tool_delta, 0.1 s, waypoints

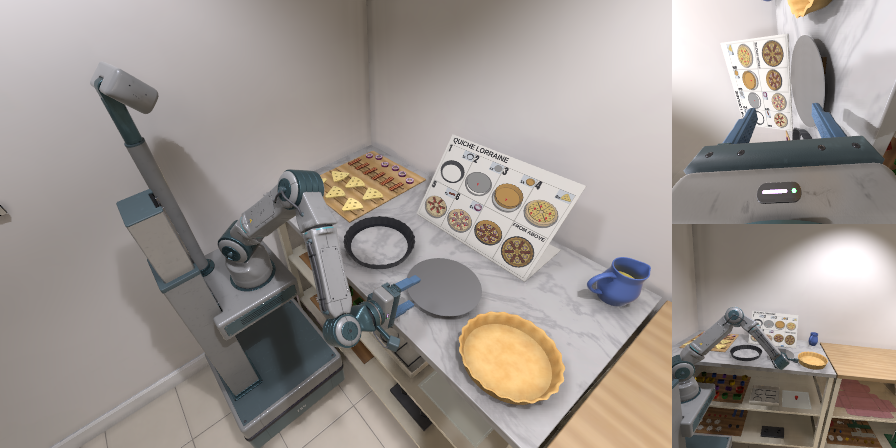R 123 725 543, 80 21 57, -16 98 -13, 79. Base. Camera 820, -7 65 75, 99 10 0

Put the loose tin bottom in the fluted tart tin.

R497517518499499500500 B500500500
